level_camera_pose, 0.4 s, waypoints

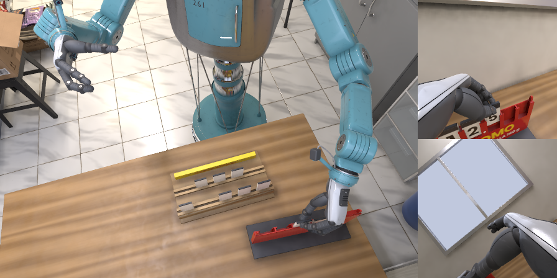R -272 454 428, 96 6 -29, -28 -13 -95, 96, tips 15 -12 123, 21 106 124, 4 106 125. L 188 750 149, -57 80 -16, -20 5 98, 1, tips 15 -39 124, 24 -55 125, 7 -55 126. Base. Camera 940, -7 88 46, 100 8 0
R432614357596506471472487405096t500500500i500500500m500500500 L547688287443580484480505598001t500500500i500500500m500500500 B500500500

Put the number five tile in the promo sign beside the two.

R432613357 L547692287443580483479506598002t500501500i500499500m500498500
